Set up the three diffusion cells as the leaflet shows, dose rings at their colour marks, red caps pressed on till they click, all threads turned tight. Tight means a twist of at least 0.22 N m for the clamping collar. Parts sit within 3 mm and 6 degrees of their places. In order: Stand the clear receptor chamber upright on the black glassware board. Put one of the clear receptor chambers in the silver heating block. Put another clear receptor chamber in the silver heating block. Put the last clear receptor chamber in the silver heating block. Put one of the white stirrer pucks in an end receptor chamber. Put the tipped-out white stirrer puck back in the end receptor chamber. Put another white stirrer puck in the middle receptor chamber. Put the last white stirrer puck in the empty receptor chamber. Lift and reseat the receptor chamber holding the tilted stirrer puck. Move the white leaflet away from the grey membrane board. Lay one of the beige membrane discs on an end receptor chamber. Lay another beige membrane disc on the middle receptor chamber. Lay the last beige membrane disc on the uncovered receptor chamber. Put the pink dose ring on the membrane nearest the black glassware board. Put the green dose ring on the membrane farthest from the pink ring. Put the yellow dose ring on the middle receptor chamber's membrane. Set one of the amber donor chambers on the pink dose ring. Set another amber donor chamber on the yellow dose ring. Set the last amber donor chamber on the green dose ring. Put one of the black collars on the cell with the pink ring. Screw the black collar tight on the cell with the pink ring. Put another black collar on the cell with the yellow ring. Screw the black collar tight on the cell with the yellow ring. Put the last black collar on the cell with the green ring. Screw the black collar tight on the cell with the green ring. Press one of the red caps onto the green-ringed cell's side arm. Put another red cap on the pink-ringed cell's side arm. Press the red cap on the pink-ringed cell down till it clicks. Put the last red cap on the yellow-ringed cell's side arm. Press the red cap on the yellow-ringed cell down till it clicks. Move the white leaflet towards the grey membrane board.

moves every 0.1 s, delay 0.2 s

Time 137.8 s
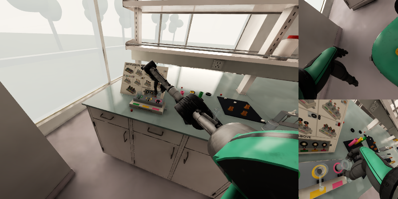C533 R528585413503600499583498555035t515522624i523572625m507571625r490543556l478541551e546555325 L424728205493598481546486412096t515512623i521394624m504394625r487393622l472396602e461602165 E468528

R500505499
R499506499
R500506500
R500505500
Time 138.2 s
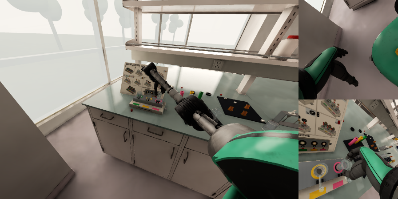C533 R528587412503600499584498555035t515522624i523572625m507571625r490543556l478541551e546556325 L424728205493598481546486412096t515512623i521394624m504394625r487393622l472396602e461602165 E468528

R500505500
R500505500
R500506500
R500505500
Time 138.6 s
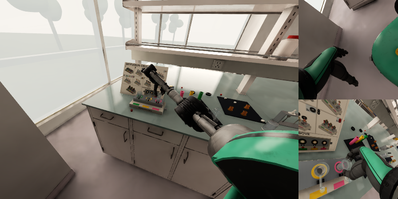C533 R528590412503600499584498555035t515522624i523572625m507571625r490543556l478541551e546557325 L424728205493598481546486412096t515512623i521394624m504394625r487393622l472396602e461602165 E468528

R500505499
R500505499
R500506500
R500506500
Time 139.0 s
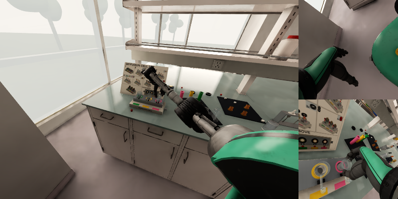C533 R528592412503600499584498555035t515522624i523572625m507571625r490543556l478541551e546558324 L424728205493598481546486412096t515512623i521394624m504394625r487393622l472396602e461602165 E468528

R500505500
R500505500
R500504500
R500503500
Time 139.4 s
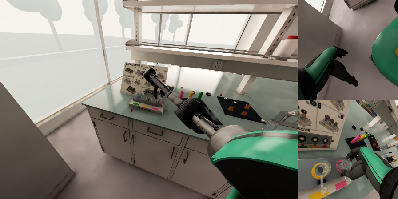C533 R528595412503600499584498555035t515522624i523572625m507571625r490543556l478541551e546559324 L424728205493598481546486412096t515512623i521394624m504394625r487393622l472396602e461602165 E468528

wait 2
R500501500t501513497i500493499m500495499
Rt500505500i500497500m500498500
Rt500499500i500501500m500501500
Rt500499500i499501500m500501500
Rt500498500i499502500m500502500
Rt500498500i500502500m500502500
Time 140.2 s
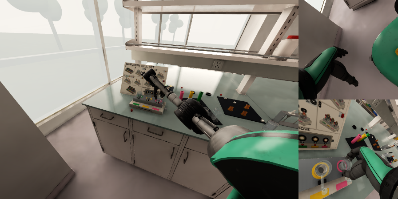C533 R528595413503600499584498555038t514520624i523574625m507572625r490543556l478541551e546559324 L424728205493598481546486412096t515512623i521394624m504394625r487393622l472396602e461602166 E468528

Rt500495500i500505500m500505500r500500501l500500501
Rt500493500i500507500m500508500r500498504l500499503
Ri500506500m500507500r500497505l501497504
Rt501496500i501503500r500499506l501498505
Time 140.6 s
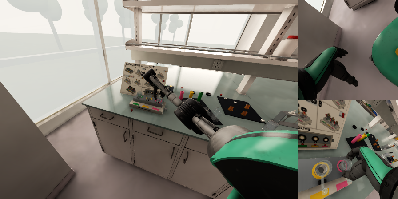C533 R528596412503600499584498555049t514515624i523579625m507578625r490542557l478541552e546560324 L424728205493598481546486412096t515512623i521394624m504394625r487393622l472396602e461602165 E468528

Rr500500503l500500503
Rr500500502l500500502
R500499500r500499503l500500502
R500493500r500500502
R500486499r500500502l501500502e503493502
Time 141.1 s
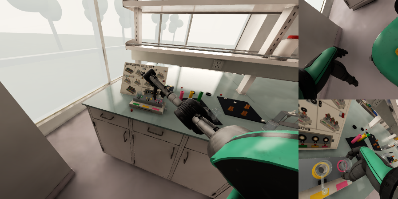C533 R528596412503600499584498555056t515511624i524582625m507582625r490541563l478539557e546560324 L424728205493598481546486412096t515512623i521394624m504394625r487393622l472396602e461602165 E468528

R500480499e503490503
R500477500r500500501
R500484500
R500493500
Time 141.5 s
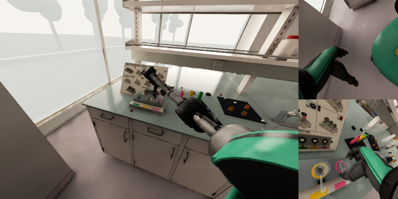C533 R528591412503600500584498555056t515511624i524582625m507582625r490540565l479539559e547557325 L424728205493598481546486412096t515512623i521394624m504394625r487393622l472396602e461602166 E468528

hold
hold
hold
hold
Rt500498501i499504501m499497499
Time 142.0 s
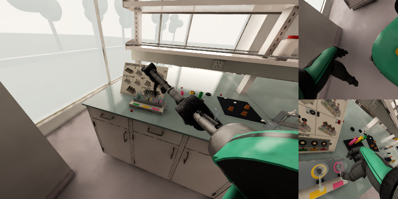C533 R528587412503600499584498555056t515511624i524582625m507582625r490540566l479539559e547556325 L424728205493598481546486412096t515512623i521394624m504394625r487393622l472396602e461602166 E468528

Rt500491501i497511501m498480490
Rt500484500i495515500m499466472
Rt500481498i494518498m500469458
Rt500486498i494513498m502484467
Rm501495483
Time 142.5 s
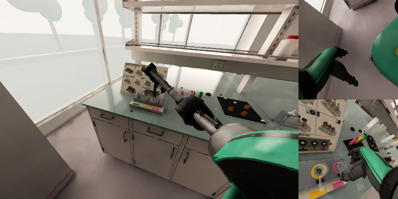C533 R528587412503600499584498555061t515499625i520596626m505552604r490540566l479539559e547556325 L424728205493598481546486412096t515512623i521394624m504394625r487393622l472396602e461602166 E468528

Rm500498493
Ri500501500m500500495
hold
hold
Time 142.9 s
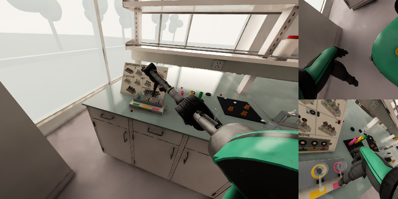C533 R528587412503600499584498555071t515488623i515606623m506543576r490540566l479539559e547556325 L424728205493598481546486412096t515512623i521394624m504394625r487393622l472396602e461602166 E468528

R505494498500495500500t500502501i500497501
R511487497500491500500t500507501i500492502
R526481493500487500500t500512501i500489501
R539478489500486500500t500513501i500487500
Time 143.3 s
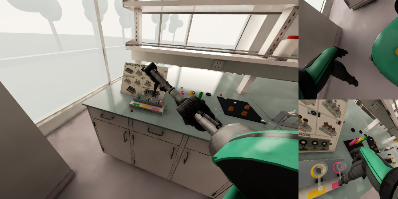C533 R530586412503600500581498558070t515489623i515604624m506543575r490540566l479539559e548556325 L424728205493598481546486412096t515512623i521394624m504394625r487393622l472396602e461602166 E468528

R548478487500486500500i500488493
R550481487500487501500i500487485
R551484487499487501500t500501497i501489484
R551487486499488500500t500505493i501491490
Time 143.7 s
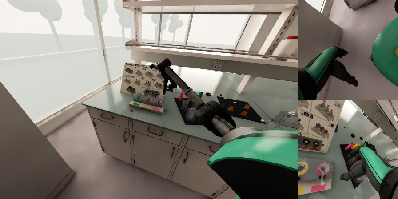C533 R545577408503600501569497573046t515504625i515585621m506543575r490540566l479539559e567559322 L424728205493598481546486412096t515512623i521394624m504394625r487393622l472396602e461602166 E468528

R552489486499489500500t500510485i501491497e553487475
R550492486500489500500t500511484i500497499e552482472
R540494489500491501500t501510489i500496500
R527497492499494501500t501510495
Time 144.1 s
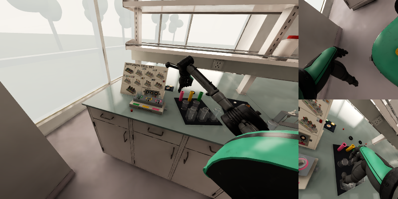C533 R566572402503600501555498583030t516513614i517572608m506543575r490540566l479539559e589557313 L424728205493598481546486412096t515512623i521394624m504394625r487393622l472396602e461602166 E468528

R521499495499495500500t500499500i501496499m500500499
R520500495500495500500t500501499i501494498m500500497r500500498l500500499e522476483
R521500494500496500500t501502500i500501500m500501500r500500501l500500501e521476482
R520499494500495500500m500500501r500500501l500500501e513494486
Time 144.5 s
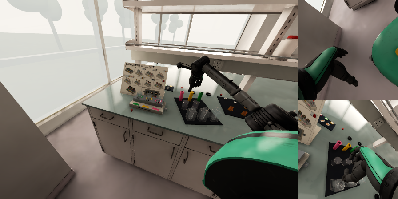C533 R578571399502600501546498589021t516520607i517568607m506543574r490540566l479539559e602550305 L424728205493598481546486412096t515512623i521394624m504394625r487393622l472396602e461602165 E468528

R522501494500493500500t500503500
R526503493500493500500
R528504493500493500500t500501500
R533507491500490500500
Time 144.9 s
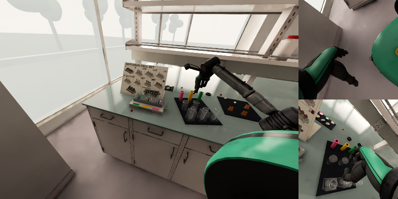C533 R587571396502600501539498592018t517524607i517570607m506543574r490540566l479539560e608548299 L424728205493598481546486412096t515512623i521394624m504394625r487393622l472396602e461602165 E468528

R541511489500486500500i500499500
R544515488500483500500
R539515490500482499500
R530511492500484499500
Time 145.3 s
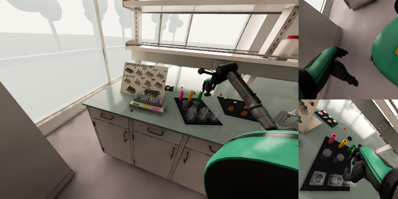C533 R603575391501600501519498598017t517524607i517569607m506543574r490540566l479539560e607564291 L424728205493598481546486412096t515512623i521394624m504394625r487393622l472396602e461602165 E468528

R520506495500488499500
R510501497500493500500
R503500499500497500500
hold
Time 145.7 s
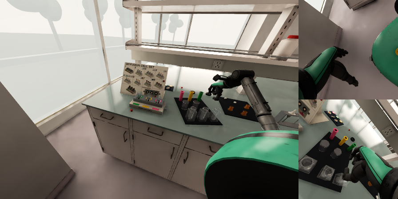C533 R612579389501600502502498600017t517524607i517569607m506543574r490540566l479539560e607567288 L424728205493598481546486412096t515512623i521394624m504394625r487393622l472396602e461602165 E468528

R500500500
hold
B501495498
B502485492
B503472485
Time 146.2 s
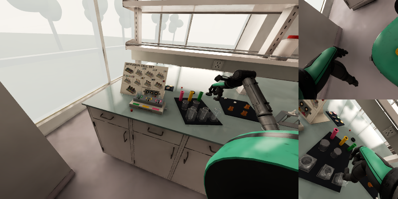C533 R613578389501600502501498600017t517524607i517569607m506543574r490540566l479539560e608567289 L424728205493598481546486412096t515512623i521394624m504394625r487393622l472396602e461602166 E468528

B505461480
B506453476
B506451474
B505454476
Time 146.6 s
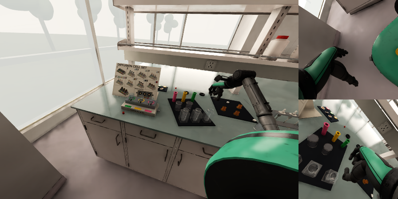C533 R613578389501600502501498600017t517524607i517569607m506543574r490540566l479539560e605567288 L424728205493598481546486412096t515512623i521394624m504394625r487393622l472396602e460602164 E468528

B505461480
B504471485
B502484491
B502490493
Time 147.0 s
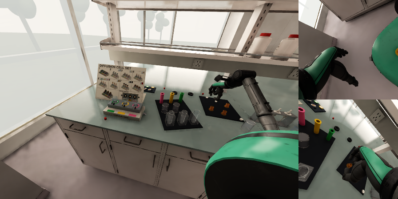C533 R613579389501600502501498600017t517524607i517569607m506543574r490540566l479539560e606567288 L423728204492598480546486412096t515512623i521394624m504394625r487393622l472396602e460602165 E468528

B504484487
B508470477
B511457469
B513450464
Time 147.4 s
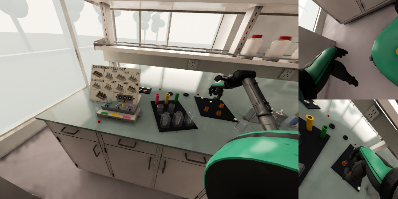C532 R613577389502600502501497600017t517524607i517569607m506543574r490540566l479539560e610567290 L426729206493598481546486412096t515512623i521394624m504394625r487393622l472396602e463602167 E468528

B512449463
B511454465
B509464472
B506478482
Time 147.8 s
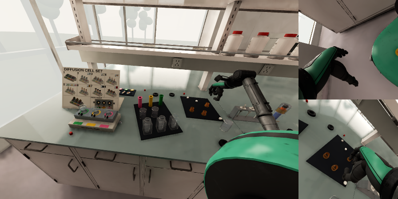C533 R613579388501600501501499600017t517524607i517569607m506543574r490540566l479539560e607567287 L423728204492598480546486412096t515512623i521394624m504394625r487393622l472396602e460602164 E468528

hold
hold
hold
hold
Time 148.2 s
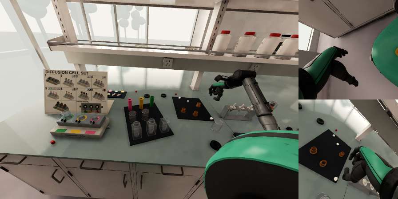C533 R613579388501600501501499600017t517524607i517569607m506543574r490540566l479539560e607567288 L423728204492598480546486412096t515512623i521394624m504394625r487393622l472396602e460602165 E468528

hold
R504504499500496500500
R506506493500492500500
R512514486500488500500
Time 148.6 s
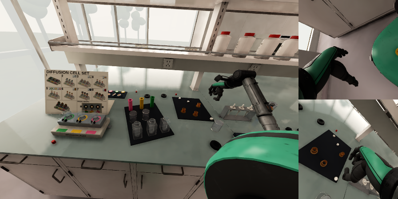C533 R613579388501600502499498600017t517524607i517569607m506543574r490540566l479539560e607567288 L424728204493598480546486412096t515512623i521394624m504394625r487393622l472396602e461602165 E468528

R519524481499485500500
R521535483499483501500
R519541488499483501500
R513545495499484500500
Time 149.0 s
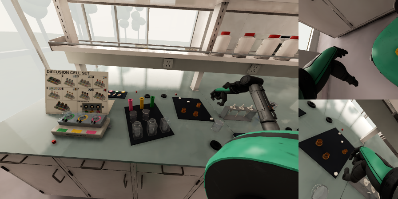C533 R620588382500600501479499598017t517524607i517569607m506543574r490540566l479539560e607572284 L424728205493598481546486412096t515512623i521394624m504394625r487393622l472396602e461602166 E468528

R507544500499485500500
R503537502499487500500
R502527503500490500500
R501516501500494499500
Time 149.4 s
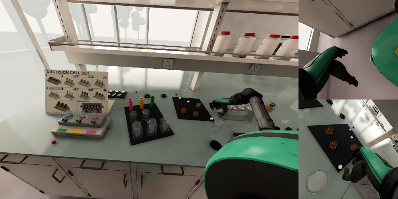C533 R623606381499600499458500591017t517524607i517569607m506543574r490540566l479539560e605574285 L424728205493598481546486412096t515512623i521394624m504394625r487393622l472396602e461602165 E468528

R501508500500497499500
hold
R500500500
hold
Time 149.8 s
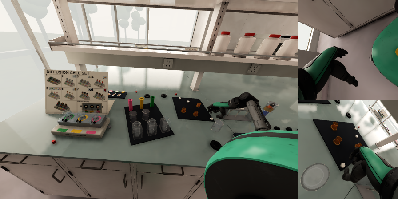C533 R624611381500600499453501588017t517524607i517569607m506543574r490540566l479539560e605573286 L424728205493598481546486412096t515512623i521394624m504394625r487393622l472396602e461602165 E468528

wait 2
R499505500501500501500
R499511500
R499516500
R499517500
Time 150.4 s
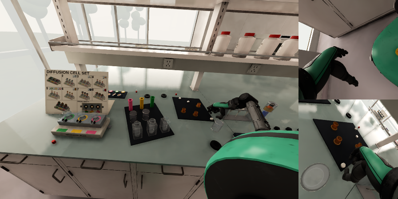C533 R624612381499600500453500588017t517524607i517569607m506543574r490540566l479539560e604574286 L424728205493598481546486412096t515512623i521394624m504394625r487393622l472396602e461602165 E468528

R499515500
R500511500
R500506500
R500504500
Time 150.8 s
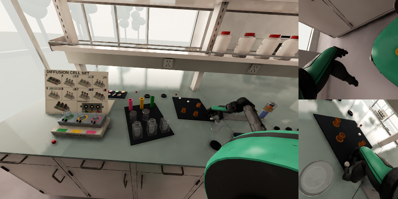C533 R623618381499600500453499588017t517524607i517569607m506543574r490540566l479539560e603576286 L424728205493598481546486412096t515512623i521394624m504394625r487393622l472396602e461602165 E468528

hold
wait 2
Rt501505500i501495500
hold
Ri500495500
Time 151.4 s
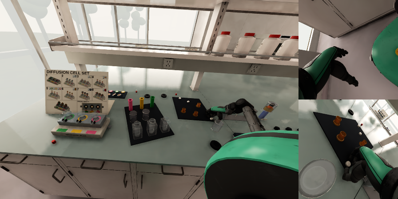C533 R623620381499600500453499588017t517524607i517569607m506543574r490540566l479539560e603576286 L424728205493598481546486412096t515512623i521394624m504394625r487393622l472396602e461602165 E468528

Rt500502500i500495500
Rt500502500i500495500
Rt500502500i501495500
Ri500499500
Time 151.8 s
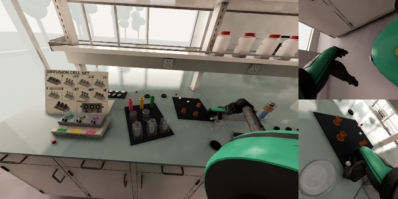C533 R623620381499600500453499588009t518529607i518563608m506543574r490540566l479539560e603576286 L424728205493598481546486412096t515512623i521394624m504394625r487393622l472396602e461602165 E468528

Rt500501499i500498499r500500499l500500499
Rt500504498i500496498m500500497r500500497l501500497
Ri501495497
R500497500t500505498i501494498m500500497r500500497l501501497
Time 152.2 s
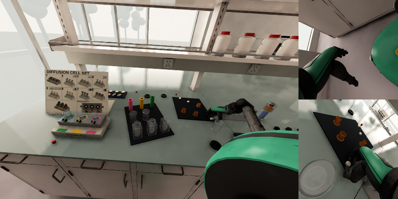C533 R623620381499600500453499588007t518530607i518561608m506543574r490540566l479539560e603576286 L424728205493598481546486412096t515512623i521394624m504394625r487393622l472396602e461602165 E468528

R500493500m500500497r500500497l501500497
R495487501500498500500m500500497r500500497l500500498
R487482502500493500500m500500497r500500497l500500498
R472480503500490500500
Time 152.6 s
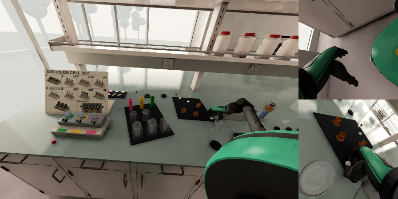C533 R623618381499600500453499588005t518531606i518560608m506543569r490540561l479539555e603576286 L424728205493598481546486412096t515512623i521394624m504394625r487393622l472396602e461602165 E468528

R456481504500489500500i501493497m500500497r500501497l500501498
R445486503500490500500
R441488501500492500500m500500497l500501498e496507497
R441491500500493500500m500501498r500501498
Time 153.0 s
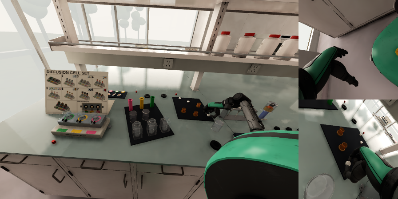C533 R610611383500600500441500581005t518532606i518560608m506543566r490541558l479540553e602577287 L424728205493598481546486412096t515512623i521394624m504394625r487393622l472396602e461602165 E468528

R441492499500493501500
R441493498500494501500
R440492497500495501500m500501499r499502499l500501499
R440493496500495501500
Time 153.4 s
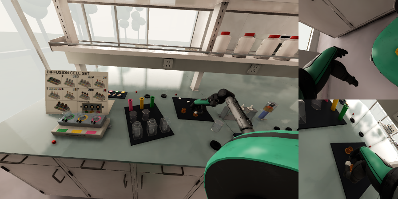C533 R586607383500600500433500574006t518532606i518560608m506544563r490542556l478541551e600580287 L424728205493598481546486412096t515512623i521394624m504394625r487393622l472396602e461602166 E468528

R441493495500495501500
R442493494500495501500
R441492493500495501500
R441493492500495501500
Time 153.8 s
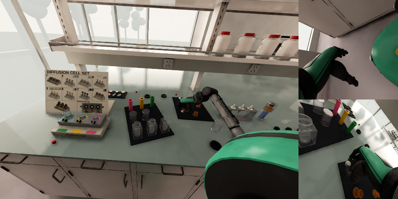C533 R564605382500600500429500570006t518532606i518560608m506545563r490543556l478542551e597581289 L424728205493598481546486412096t515512623i521394624m504394625r487393622l472396602e461602166 E468528

R441493492500495501500
R442493492500496500500
R442492491500496500500
R442492490500496501500
